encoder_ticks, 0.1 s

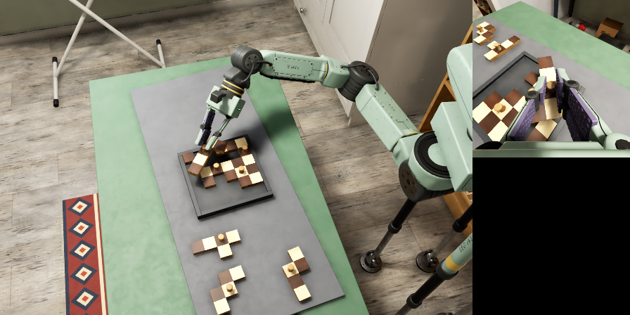R joints 78 86 -67 91 -61 72 -39, 787 -158 118, 49 63 -60, 79 -61 0, 15. Torso joints 582. Base. Camera 736 594 1163, -2 -55 -83, -100 5 -1
2931,3022,1290,3083,1351,2863,1604,15,582,0,0,2048

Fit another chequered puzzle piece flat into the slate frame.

2862,3022,1304,2984,1398,2951,1489,0,582,0,0,2048
